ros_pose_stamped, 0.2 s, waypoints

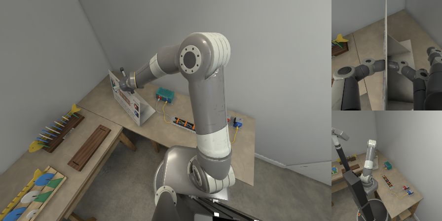R 535 562 1097, 39 65 -65, 74 -64 -20, 0, tips 0 -13 157, 30 98 175, 0 7 159, -30 95 176. Base. Camera 8 167 1693, 52 8 -85, 15 -99 0
pose: {position: {x: 0.5347, y: 0.5615, z: 1.0974}, orientation: {x: -0.842, y: -0.338, z: -0.334, w: 0.254}}
gripper: {position: 0.0000}
thumb: {thumb_x: 0.0000, thumb_y: -0.0131, thumb_z: 0.1569}
index: {index_x: 0.0303, index_y: 0.0983, index_z: 0.1752}
middle: {middle_x: 0.0000, middle_y: 0.0068, middle_z: 0.1594}
ring: {ring_x: -0.0303, ring_y: 0.0951, ring_z: 0.1760}
base: {forward: 0.0000, left: 0.0000, turn_left: 0.000}

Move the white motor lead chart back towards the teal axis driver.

pose: {position: {x: 0.5180, y: 0.5195, z: 1.0971}, orientation: {x: -0.855, y: -0.313, z: -0.337, w: 0.241}}
thumb: {thumb_x: 0.0000, thumb_y: -0.0016, thumb_z: 0.1497}
index: {index_x: 0.0303, index_y: 0.0980, index_z: 0.1754}
middle: {middle_x: 0.0000, middle_y: -0.0135, middle_z: 0.1450}
ring: {ring_x: -0.0303, ring_y: 0.0946, ring_z: 0.1762}
